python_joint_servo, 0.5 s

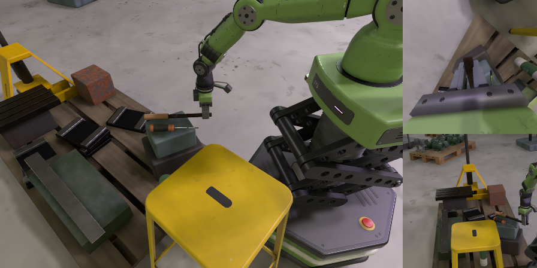R joints 40 96 -2 55 -3 29 -31, 378 -306 389, 0 1 -100, 13 99 1, 19. Torso joints 11. Camera 515 466 1056, -11 -70 -71, -99 17 -2
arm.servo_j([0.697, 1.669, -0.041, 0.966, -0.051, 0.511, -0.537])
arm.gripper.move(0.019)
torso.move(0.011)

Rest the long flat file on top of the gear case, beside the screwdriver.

arm.servo_j([0.701, 1.733, -0.038, 0.886, -0.055, 0.513, -0.538])
arm.gripper.move(0.000)
